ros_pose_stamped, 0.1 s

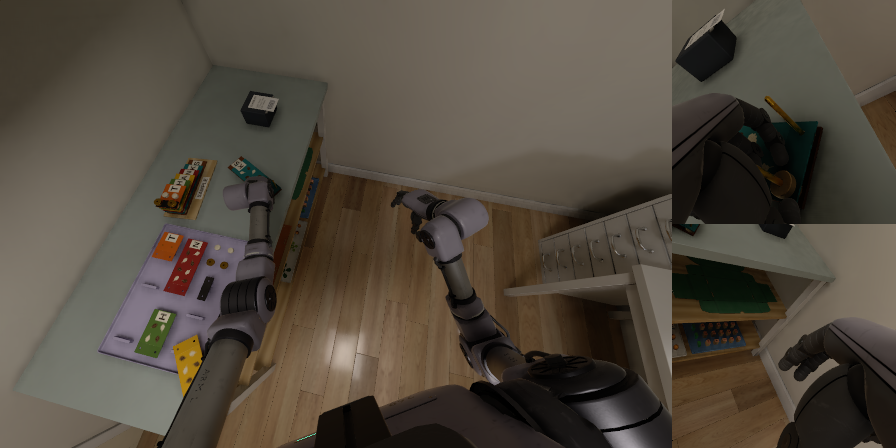R 410 -300 146, 0 0 -100, 99 15 0, 88, tips 15 -4 125, 25 98 125, 5 99 125, -11 40 66, -27 37 59. L 686 117 13, 0 0 -100, -96 28 0, 16, tips 15 -24 108, 23 -68 110, 5 -42 69, -11 -41 62, -27 -38 56. Base. Head -17 69. Camera 213 -16 784, 35 -11 -93, -29 -96 0
right_pose: {position: {x: 0.4099, y: -0.3000, z: 0.1464}, orientation: {x: -0.652, y: -0.759, z: 0.001, w: 0.001}}
right_gripper: {position: 0.0877}
right_thumb: {thumb_x: 0.0149, thumb_y: -0.0044, thumb_z: 0.1249}
right_index: {index_x: 0.0252, index_y: 0.0981, index_z: 0.1255}
right_middle: {middle_x: 0.0050, middle_y: 0.0985, middle_z: 0.1251}
right_ring: {ring_x: -0.0113, ring_y: 0.0404, ring_z: 0.0661}
right_little: {little_x: -0.0270, little_y: 0.0374, little_z: 0.0591}
left_pose: {position: {x: 0.6861, y: 0.1171, z: 0.0126}, orientation: {x: -0.599, y: 0.801, z: 0.001, w: 0.000}}
left_gripper: {position: 0.0158}
left_thumb: {thumb_x: 0.0152, thumb_y: -0.0243, thumb_z: 0.1084}
left_index: {index_x: 0.0228, index_y: -0.0680, index_z: 0.1098}
left_middle: {middle_x: 0.0050, middle_y: -0.0422, middle_z: 0.0689}
left_ring: {ring_x: -0.0115, ring_y: -0.0408, ring_z: 0.0621}
left_little: {little_x: -0.0273, little_y: -0.0384, little_z: 0.0562}
base: {forward: 0.0000, left: 0.0000, turn_left: 0.000}
head: {pan: -0.299, tilt: 1.201}

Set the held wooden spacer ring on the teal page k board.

right_pose: {position: {x: 0.4099, y: -0.3001, z: 0.1464}, orientation: {x: -0.652, y: -0.759, z: 0.001, w: 0.001}}
right_gripper: {position: 0.0879}
right_thumb: {thumb_x: 0.0151, thumb_y: -0.0041, thumb_z: 0.1250}
right_index: {index_x: 0.0256, index_y: 0.0976, index_z: 0.1254}
right_middle: {middle_x: 0.0050, middle_y: 0.0987, middle_z: 0.1251}
right_ring: {ring_x: -0.0114, ring_y: 0.0404, ring_z: 0.0662}
right_little: {little_x: -0.0273, little_y: 0.0373, little_z: 0.0592}
left_pose: {position: {x: 0.6863, y: 0.1168, z: 0.0128}, orientation: {x: -0.599, y: 0.801, z: 0.001, w: 0.001}}
left_gripper: {position: 0.0147}
left_thumb: {thumb_x: 0.0152, thumb_y: -0.0249, thumb_z: 0.1084}
left_index: {index_x: 0.0224, index_y: -0.0677, index_z: 0.1097}
left_middle: {middle_x: 0.0050, middle_y: -0.0422, middle_z: 0.0750}
left_ring: {ring_x: -0.0115, ring_y: -0.0398, ring_z: 0.0651}
left_little: {little_x: -0.0273, little_y: -0.0374, little_z: 0.0592}
base: {forward: 0.0002, left: 0.0001, turn_left: 0.000}
head: {pan: -0.296, tilt: 1.201}
